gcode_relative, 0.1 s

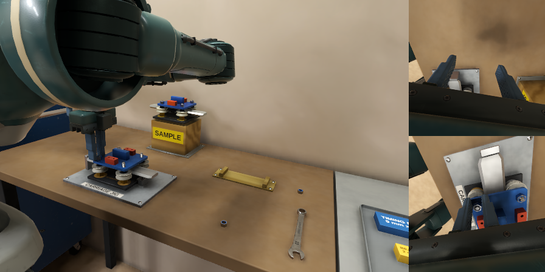R 272 31 82, 0 0 -100, 100 0 0, 18. L 387 201 152, 0 0 -100, 97 -26 0, 70. Base. Camera -208 -482 365, 87 38 -32, 41 -91 6

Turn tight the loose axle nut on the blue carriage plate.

T1 G91 G1 X-1.2 Y-9.2 Z0.1
